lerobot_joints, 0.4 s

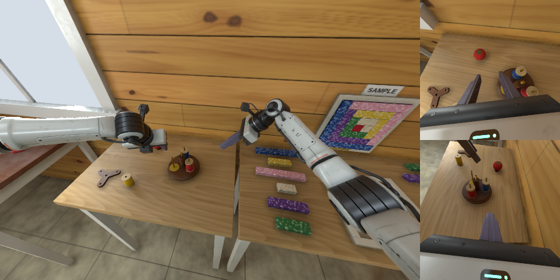R joints 66 3 -43 47 -105 79 -58, 622 46 119, 5 64 -76, 100 -8 0, 0. L joints 94 60 -105 115 -128 72 84, 547 320 124, 54 19 -82, 34 -94 1, 53. Torso joints 363. Base. Camera 153 16 541, 75 15 -64, 19 -98 0
{"right_j1.pos": 65.9, "right_j2.pos": 3.3, "right_j3.pos": -42.9, "right_j4.pos": 46.5, "right_j5.pos": -105.5, "right_j6.pos": 79.1, "right_j7.pos": -58.2, "right_grip.pos": 0, "left_j1.pos": 94.3, "left_j2.pos": 60.1, "left_j3.pos": -105.0, "left_j4.pos": 114.7, "left_j5.pos": -128.0, "left_j6.pos": 71.6, "left_j7.pos": 84.1, "left_grip.pos": 42, "t1.pos": 362.7, "forward.pos": 0.0, "left.pos": 0.0, "turn_left.pos": 0.0}

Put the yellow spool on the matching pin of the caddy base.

{"right_j1.pos": 65.7, "right_j2.pos": 3.3, "right_j3.pos": -43.0, "right_j4.pos": 46.4, "right_j5.pos": -105.5, "right_j6.pos": 78.9, "right_j7.pos": -58.3, "right_grip.pos": 0, "left_j1.pos": 94.4, "left_j2.pos": 68.3, "left_j3.pos": -104.9, "left_j4.pos": 123.9, "left_j5.pos": -129.0, "left_j6.pos": 83.5, "left_j7.pos": 98.6, "left_grip.pos": 47, "t1.pos": 364.5, "forward.pos": 0.0, "left.pos": 0.0, "turn_left.pos": 0.0}
